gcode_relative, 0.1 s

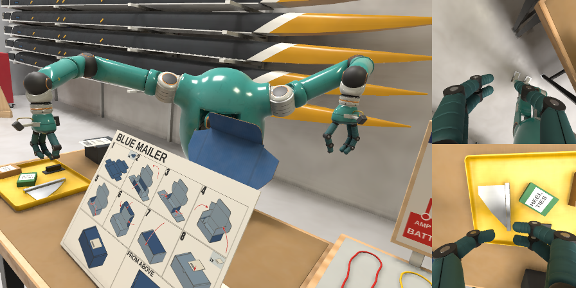R 481 -498 97, 5 11 -99, -44 -89 -13, 26, tips 0 -22 129, 12 21 131, -12 21 131. L 308 423 209, -1 0 -100, 35 -94 -1, 35, tips 0 27 146, 12 -26 146, -12 -26 147. Base. Camera 1273 106 465, -95 -9 -29, -13 99 10

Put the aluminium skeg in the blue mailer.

T1 G91 G1 X-0.5 Y-0.3 Z-17.2 A0.0 B0.0 C0.0 S25.8
T2 G91 G1 X0.0 Y0.0 Z0.0 A0.0 B0.0 C0.0 S35.4
